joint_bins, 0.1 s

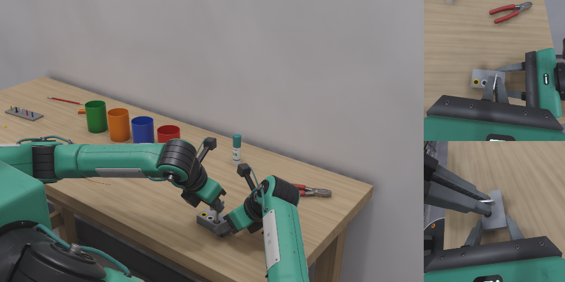R joints 49 31 -47 86 -94 73 -49, 658 -96 20, 6 69 -72, 100 -9 0, 49. L joints 66 9 -73 94 -145 90 65, 649 -72 72, 56 -8 -83, -16 -99 -1, 6. Torso joints 620. Camera -191 -708 788, 70 54 -46, 61 -79 -1

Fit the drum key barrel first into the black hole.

128 128 128 128 128 128 128 92 127 128 128 128 127 127 128 0 128
